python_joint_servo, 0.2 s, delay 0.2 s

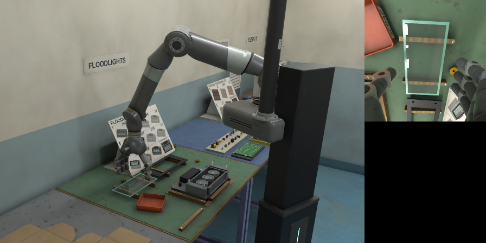R joints -52 66 -14 91 21 32 -11, 485 371 89, 0 -1 -100, 92 40 0, 120, tips 0 -73 176, 30 70 178, 0 70 178, -30 70 178. Torso joints 990. Base. Camera -852 1114 830, 76 -57 -31, -59 -81 4
arm.servo_j([-0.912, 1.146, -0.249, 1.589, 0.359, 0.551, -0.195])
arm.gripper.move(0.120)
arm.move_thumb(0.000, -0.073, 0.176)
arm.move_index(0.030, 0.070, 0.178)
arm.move_middle(0.000, 0.070, 0.178)
arm.move_ring(-0.030, 0.070, 0.178)
torso.move(0.990)
base.move(0.000, 0.000, 0.000)

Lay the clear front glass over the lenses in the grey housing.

arm.servo_j([-0.892, 1.177, -0.229, 1.572, 0.371, 0.527, -0.199])
arm.move_thumb(0.000, -0.073, 0.175)
arm.move_index(0.030, 0.071, 0.178)
arm.move_middle(0.000, 0.071, 0.178)
arm.move_ring(-0.030, 0.071, 0.178)
